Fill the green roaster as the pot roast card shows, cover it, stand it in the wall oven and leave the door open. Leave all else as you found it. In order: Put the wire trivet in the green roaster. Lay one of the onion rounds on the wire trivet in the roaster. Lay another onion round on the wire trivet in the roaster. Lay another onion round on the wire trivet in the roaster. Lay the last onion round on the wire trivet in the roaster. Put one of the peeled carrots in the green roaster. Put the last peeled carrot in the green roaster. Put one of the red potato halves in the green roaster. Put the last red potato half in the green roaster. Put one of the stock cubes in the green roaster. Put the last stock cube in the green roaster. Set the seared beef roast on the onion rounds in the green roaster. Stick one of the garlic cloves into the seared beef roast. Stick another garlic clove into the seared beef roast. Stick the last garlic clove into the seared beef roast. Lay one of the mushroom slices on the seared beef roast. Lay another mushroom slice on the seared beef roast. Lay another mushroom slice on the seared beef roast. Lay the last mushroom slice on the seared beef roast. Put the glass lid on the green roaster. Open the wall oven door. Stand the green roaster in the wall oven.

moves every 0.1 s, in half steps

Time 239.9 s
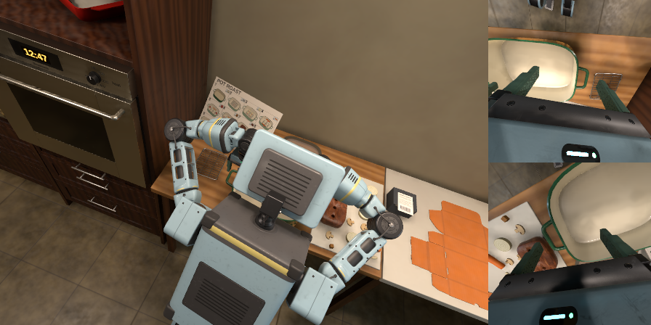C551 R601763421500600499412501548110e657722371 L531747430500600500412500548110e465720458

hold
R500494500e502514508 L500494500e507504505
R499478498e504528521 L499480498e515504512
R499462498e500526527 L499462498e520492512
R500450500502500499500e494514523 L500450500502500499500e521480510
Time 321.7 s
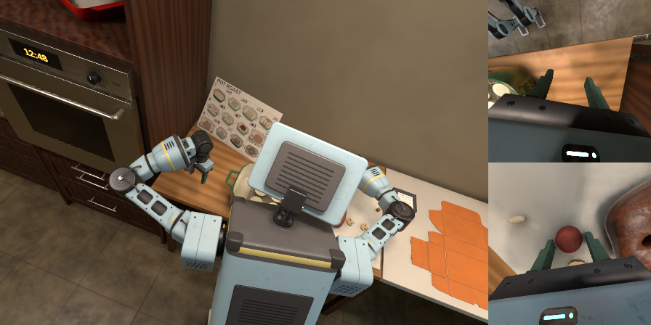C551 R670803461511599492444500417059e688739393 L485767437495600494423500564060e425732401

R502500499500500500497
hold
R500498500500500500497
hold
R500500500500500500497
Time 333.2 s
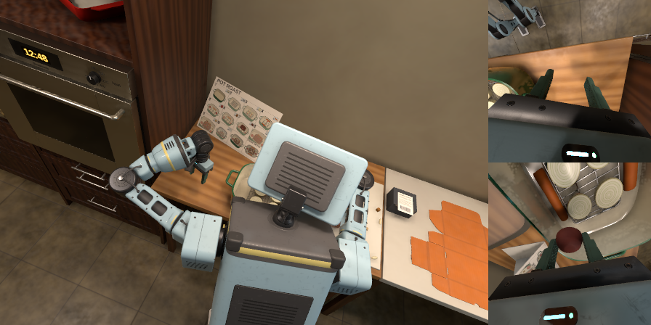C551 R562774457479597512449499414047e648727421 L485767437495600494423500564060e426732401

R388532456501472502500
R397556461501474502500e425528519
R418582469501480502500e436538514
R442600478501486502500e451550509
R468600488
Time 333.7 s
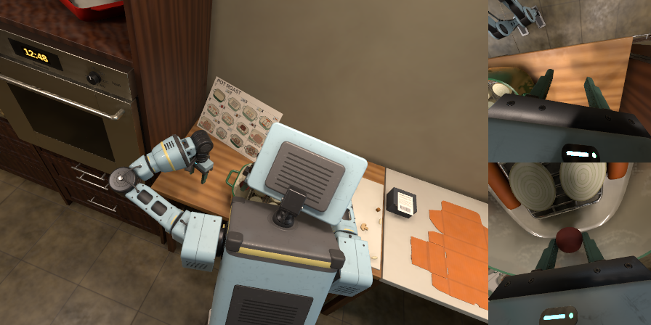C551 R540793448476597508465500406047e629736426 L485767437495600494423500564060e426732401

R489586494500498500500
R499556498
R501530502501500502510
R501512502
R500504500500500500500
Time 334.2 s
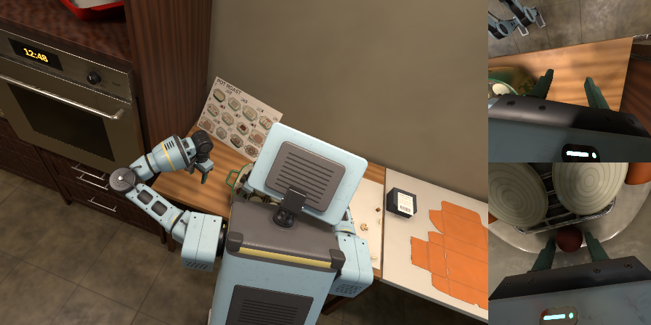C551 R539804448475596508466499406057e627744426 L485767437495600494423500564060e425732401

R500500500
hold
hold
R502482499
R503462501
R509432500e509458500
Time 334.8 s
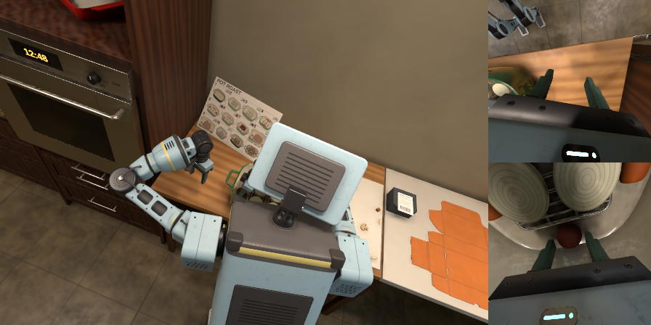C551 R539800448475597508466499406057e628742426 L485767437495600494423500564060e425732401

R521410497501498497500e517444499
R545400497500496496500e537442494
R570408495499494492481e554448489
R594428495500492489500e573456482
R612452495501490487500e581466476
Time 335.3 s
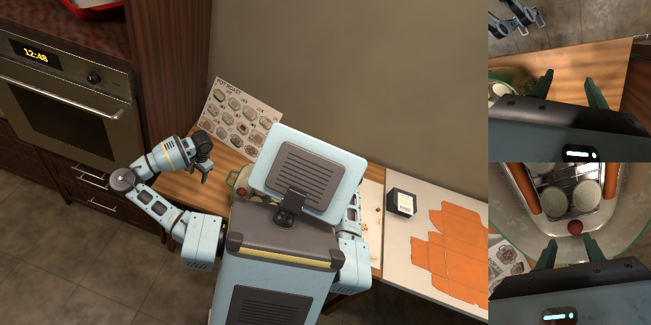C551 R554777447480598508470502405043e639728424 L485767437495600494423500564060e426733401

R625474494501488487500e590480470
R626488493501488487500e594490464
R630502492500490485500e594504460
R627500495501490487500e587498454
R629502494498488486500e584500449
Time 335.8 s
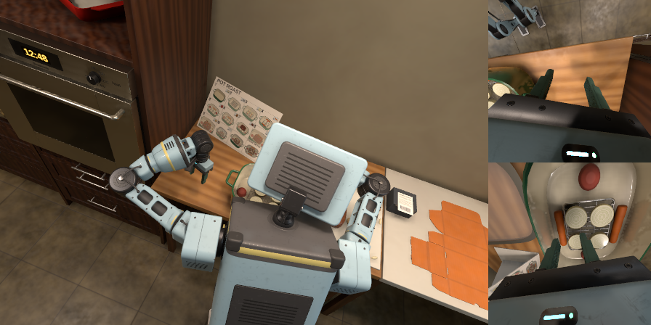C551 R587774445491599508480506402038e664725414 L485767437495600494423500564060e425733401

R629504494498488486500e582502443
R628506492500490485500
R628508492500490485500
R626508493498488486500
R627510495498488486500e560510433
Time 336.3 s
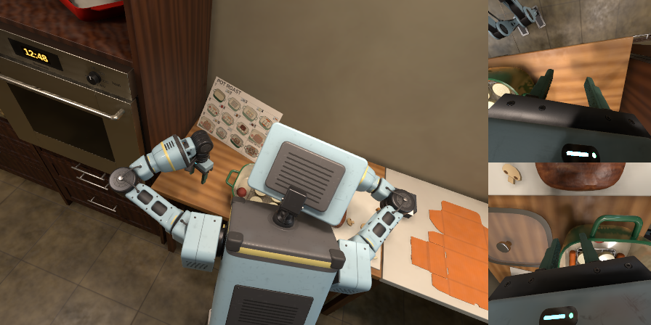C551 R618775444501600507490507401038e684727397 L485767437495600494423500564060e425733401

R629512494499490487500e556508429
R628512492501490487500e547508430
R626514493498490486500
R625516494498490486500
R626518493498490486500
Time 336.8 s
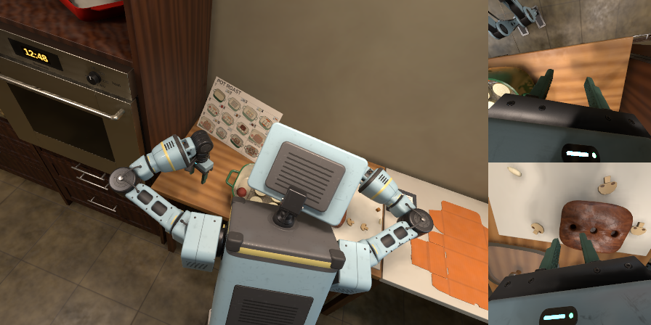C551 R656779442514599506502506400038e697731379 L485767437495600494423500564060e425733401

R625518494498490486500
R625520494498490486500
R625522494498490486500e520506447
R626522493499488487500
R622520493499488487500
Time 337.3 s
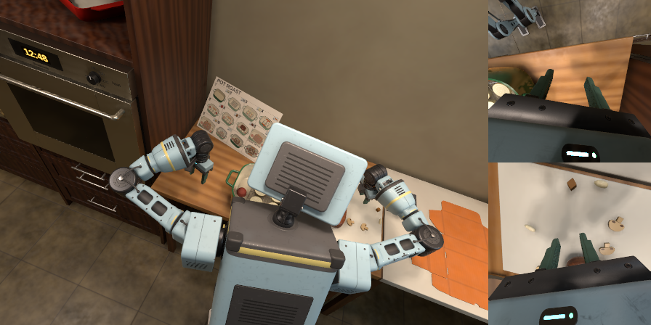C551 R686784440524597506511503401038e702734364 L485767437495600494423500564060e425733401

R618520493498490486500
R608518495499492487500
R580514497499494492500
R548508500499496494500
R522502501
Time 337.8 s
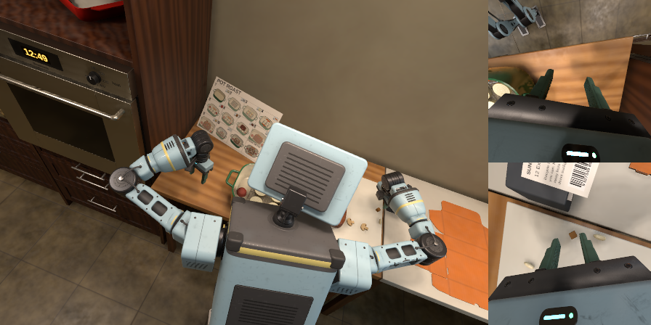C551 R714789439533594507520500402038e704737358 L485767437495600494423500564060e426733401

hold
hold
hold
hold
R498514501500492500497
R497528499500484500500
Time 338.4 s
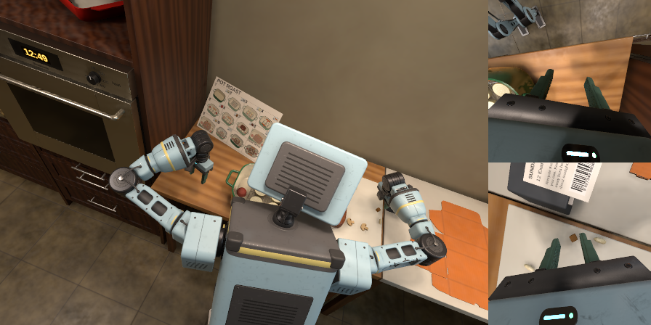C551 R714790439533594508522500402035e704737358 L485767437495600494423500564060e426733401

R498548496500472500497
R498560496500464500500
R498554496500468500497
R499534498500480500500
R499516498500490500497
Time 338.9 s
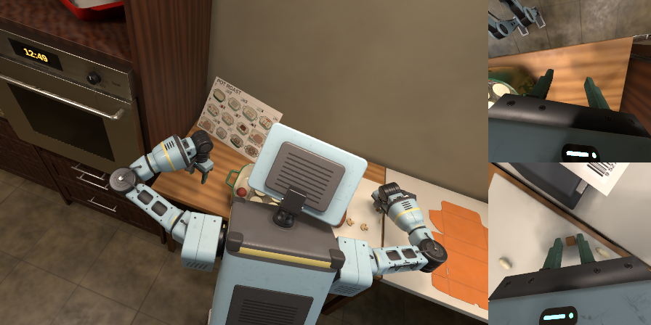C551 R714802438531594515546500411029e704740353 L485767437495600494423500564060e426733401

R499506498
R500502500500500500497
hold
R500500500500500500497
hold
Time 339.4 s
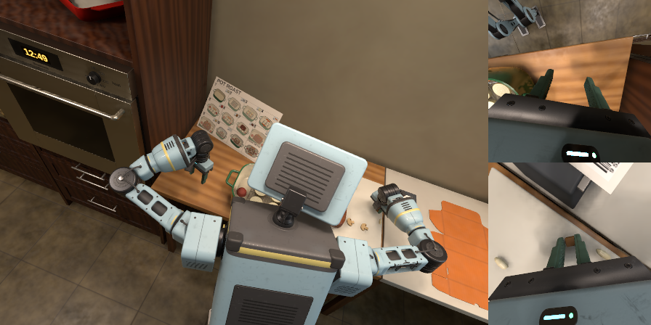C551 R714803438530594516547500412020e704740353 L485767437495600494423500564060e426733401

R500498500500500500497
hold
R500500500500500500497
hold
R500500500
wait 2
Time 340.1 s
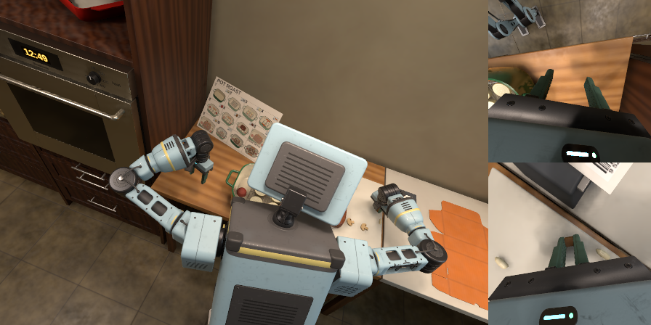C551 R714803438530594516547500412016e704740353 L485767437495600494423500564060e426733401

R500484500
R498466501
R487436501500498500500
R471418500499494498500e501482502
R438422504497488497500e499480512
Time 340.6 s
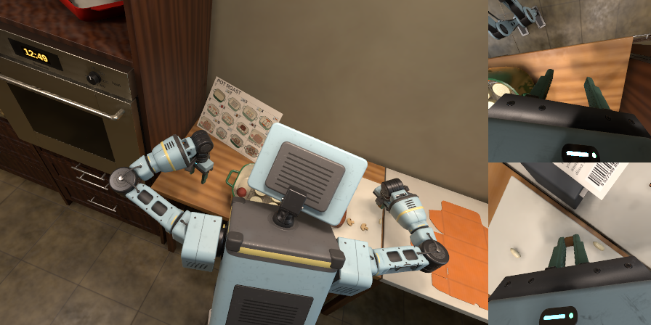C551 R711790438530594516549500413016e704738353 L485767437495600494423500564060e426733401

R406442505496484495500e496482526
R389456507495480494500e494484536
R386462506494478492500
R384466506492478493500
R382468507493478494500
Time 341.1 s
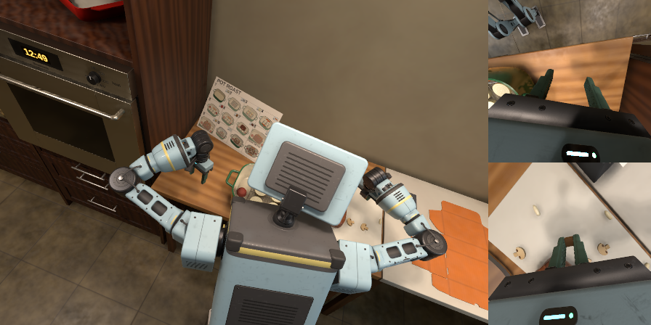C551 R683778439533593518564492423016e702733363 L485767437495600494423500564060e425732401

R382470507493478494500e478474572
R382474507493478494500e469472578
R380476506495478494500e459470584 Le501498502
R380482506492478493500e452472588
R380484506492478493500e441464588
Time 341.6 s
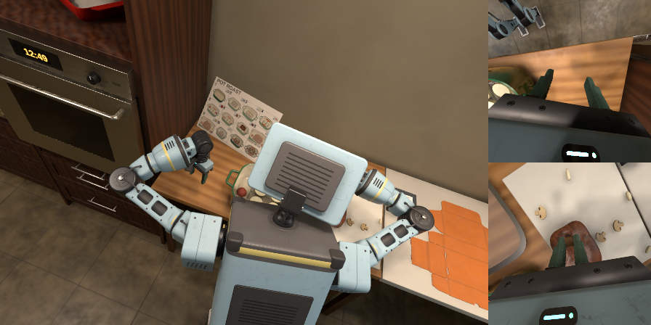C551 R654771441535592520576484437016e693726384 L485767437495600494423500564060e426732401

R378486507493478494500e429436581
R380490506495478494500e418430575
R380492506495478494500e410440572
R380504506492478493500e396452571
R385516508492480493500e398472566
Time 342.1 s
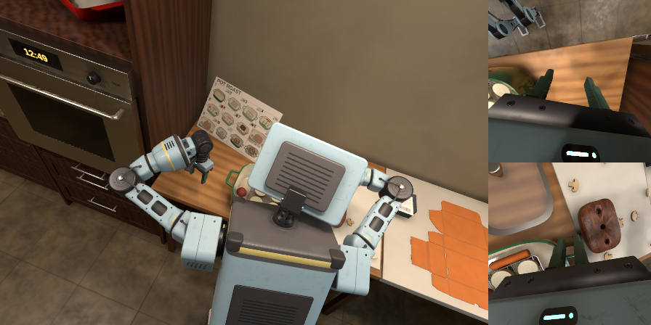C551 R619769443538590521586474457016e670710405 L485767437495600494423500564060e425732401

R403550504493482494500e414512561
R425580503496484495500e432536553
R461606502e458550539
R490614502500496500500
R505600502
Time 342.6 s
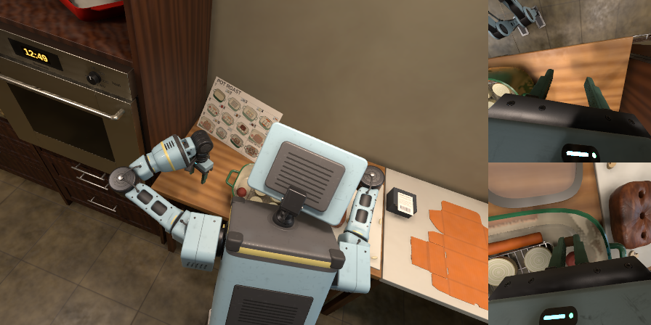C551 R603787443539589522589469467016e654719417 L485767437495600494423500564060e425732401

R508580499
R506548499
R502526499500500500508
R500510500
R500504500
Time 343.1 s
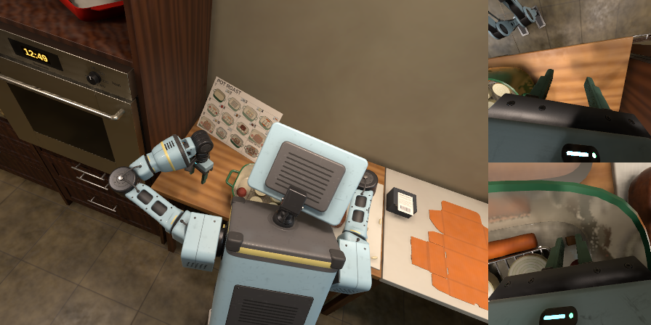C551 R604803443539589522589469467024e653727419 L485767437495600494423500564060e425732401

hold
hold
hold
R500486500
R499466503
R496438506e503458492
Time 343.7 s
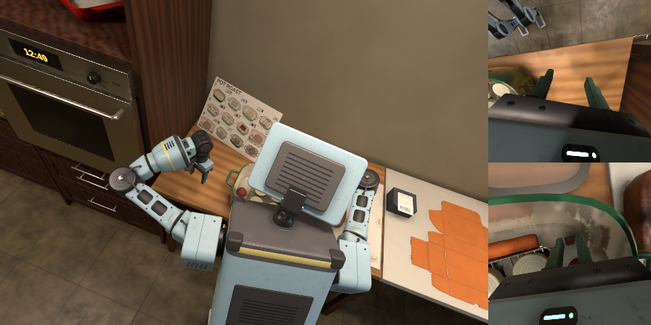C551 R604798444539589522589469467024e654725419 L485767437495600494423500564060e425732401

R495412504
R497396499496498502500
R506392489491498504515
R524404461484498507500
R540426433475496513500e565470451
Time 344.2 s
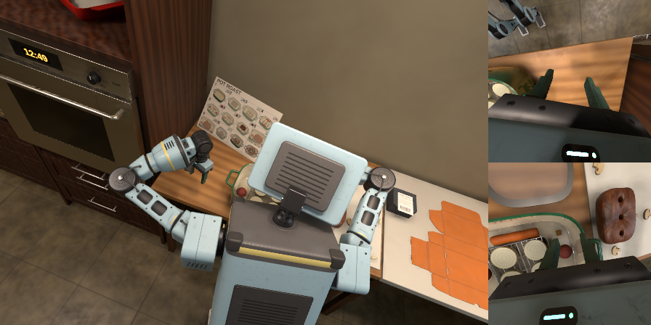C551 R606772439535593515591471472039e659712412 L485767437495600494423500564060e425732401

R553458412468496517500e580492444
R560484400464496518500e586512439
R562506395464494518500e588526434
R562516395464494518500
R562526395463496519500
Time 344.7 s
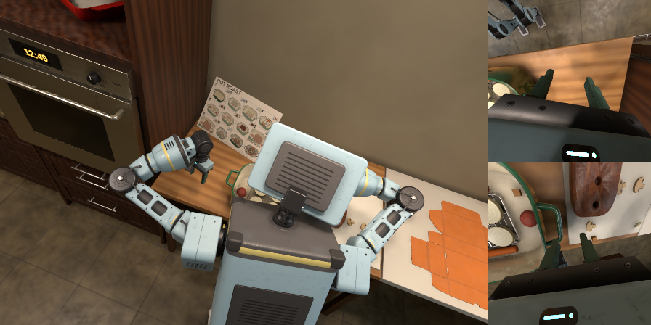C551 R622770412518598487597480484039e682715395 L485767437495600494423500564060e425732401

R560532396465496520500
R559540398466494522500
R558544401468494521500e561556398
R553542408469496519500e550548398
R546538418473496517500e537540402
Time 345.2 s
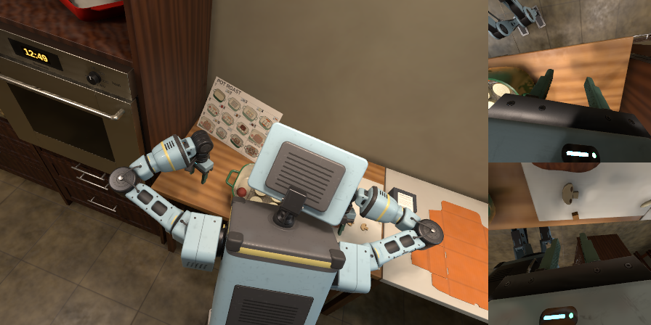C551 R636779388502593463600494492039e700729369 L485767437495600494423500564060e425732401

R534528440480496514500
R522518461488498508500
R510508482495500502500
hold
R500500500
hold
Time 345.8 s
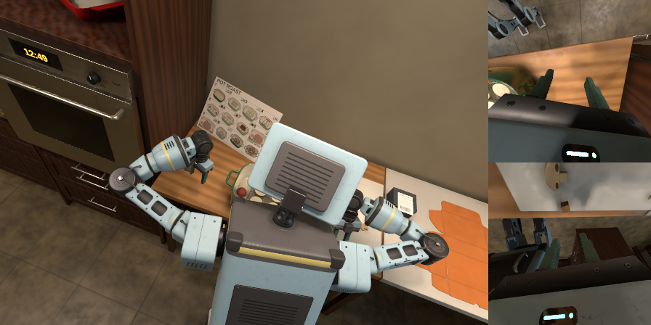C551 R641783379496588453600501494039e704734358 L485767437495600494423500564060e425732401

R501502502500500500497
R502510504
R502520505500500500497
R502540510
R502556514499498498497
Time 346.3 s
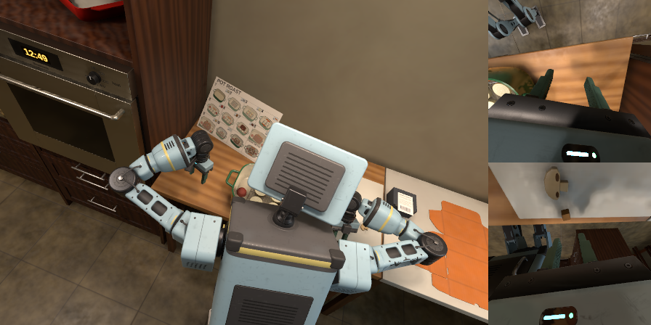C551 R641790381497588453600501494030e704735358 L485767437495600494423500564060e425732401

R502564514
R500564511500500500497
R501548506
R501530502
R500514500
